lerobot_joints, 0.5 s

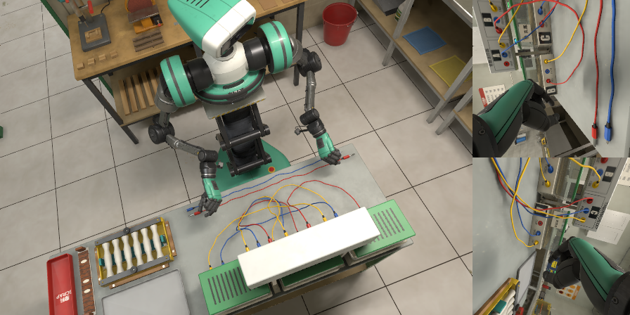R joints -1 31 -18 130 -24 -71 -17, 468 -286 158, 42 -76 -49, 88 48 1, 9, tips 15 30 125, 15 64 125, 6 44 74, -10 40 66, -22 39 59. L joints -17 37 -6 131 -11 -58 -13, 434 319 98, 42 66 -62, -85 53 -2, 9, tips 15 -30 124, 15 -63 125, 7 -44 74, -10 -40 67, -22 -39 59. Torso joints 335. Base. Camera 927 -149 1370, -46 4 -88, 33 94 -12
{"right_j1.pos": -1.2, "right_j2.pos": 31.0, "right_j3.pos": -18.1, "right_j4.pos": 130.5, "right_j5.pos": -23.7, "right_j6.pos": -70.9, "right_j7.pos": -16.8, "right_grip.pos": 10, "right_thumb_x.pos": 14.9, "right_thumb_y.pos": 29.7, "right_thumb_z.pos": 124.5, "right_index_x.pos": 15.4, "right_index_y.pos": 64.1, "right_index_z.pos": 125.2, "right_middle_x.pos": 6.4, "right_middle_y.pos": 43.7, "right_middle_z.pos": 73.9, "right_ring_x.pos": -9.5, "right_ring_y.pos": 39.8, "right_ring_z.pos": 65.8, "right_little_x.pos": -21.7, "right_little_y.pos": 39.2, "right_little_z.pos": 59.5, "left_j1.pos": -16.5, "left_j2.pos": 36.7, "left_j3.pos": -6.2, "left_j4.pos": 131.3, "left_j5.pos": -10.9, "left_j6.pos": -57.9, "left_j7.pos": -13.2, "left_grip.pos": 9, "left_thumb_x.pos": 14.7, "left_thumb_y.pos": -29.9, "left_thumb_z.pos": 124.3, "left_index_x.pos": 15.2, "left_index_y.pos": -63.3, "left_index_z.pos": 125.1, "left_middle_x.pos": 6.6, "left_middle_y.pos": -43.7, "left_middle_z.pos": 73.9, "left_ring_x.pos": -9.9, "left_ring_y.pos": -40.2, "left_ring_z.pos": 66.5, "left_little_x.pos": -21.5, "left_little_y.pos": -38.8, "left_little_z.pos": 59.4, "t1.pos": 335.2, "forward.pos": 0.0, "left.pos": 0.0, "turn_left.pos": 0.0}

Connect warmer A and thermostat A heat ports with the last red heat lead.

{"right_j1.pos": -7.2, "right_j2.pos": 21.8, "right_j3.pos": -19.3, "right_j4.pos": 121.6, "right_j5.pos": -43.2, "right_j6.pos": -77.5, "right_j7.pos": -1.4, "right_grip.pos": 9, "right_thumb_x.pos": 15.6, "right_thumb_y.pos": 30.0, "right_thumb_z.pos": 123.8, "right_index_x.pos": 15.0, "right_index_y.pos": 63.2, "right_index_z.pos": 125.7, "right_middle_x.pos": 6.4, "right_middle_y.pos": 43.8, "right_middle_z.pos": 73.2, "right_ring_x.pos": -9.6, "right_ring_y.pos": 40.4, "right_ring_z.pos": 65.4, "right_little_x.pos": -21.6, "right_little_y.pos": 39.2, "right_little_z.pos": 59.5, "left_j1.pos": -15.1, "left_j2.pos": 24.9, "left_j3.pos": -7.8, "left_j4.pos": 123.5, "left_j5.pos": -33.8, "left_j6.pos": -66.1, "left_j7.pos": -2.8, "left_grip.pos": 9, "left_thumb_x.pos": 14.7, "left_thumb_y.pos": -30.3, "left_thumb_z.pos": 124.4, "left_index_x.pos": 14.8, "left_index_y.pos": -63.3, "left_index_z.pos": 125.1, "left_middle_x.pos": 6.6, "left_middle_y.pos": -43.7, "left_middle_z.pos": 73.6, "left_ring_x.pos": -9.9, "left_ring_y.pos": -40.2, "left_ring_z.pos": 66.5, "left_little_x.pos": -21.3, "left_little_y.pos": -39.0, "left_little_z.pos": 59.3, "t1.pos": 334.9, "forward.pos": 0.1, "left.pos": 0.0, "turn_left.pos": 0.0}
